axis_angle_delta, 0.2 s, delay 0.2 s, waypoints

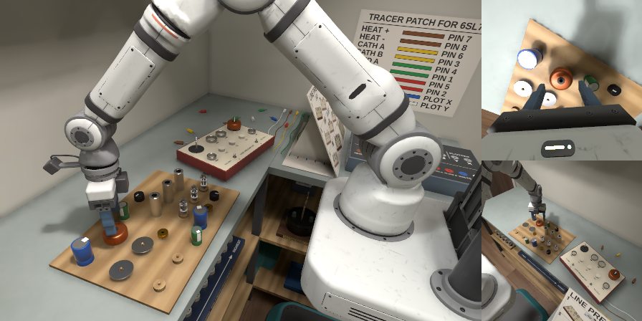R 597 203 70, 0 0 -100, 59 -81 0, 66. Base. Camera 174 556 537, 29 -80 -52, -93 -37 6

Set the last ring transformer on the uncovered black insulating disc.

position: 0.0 0.0 -0.4; rotation: 0.55 -0.16 -0.82 0.4
base: 0.0 0.0 -0.1
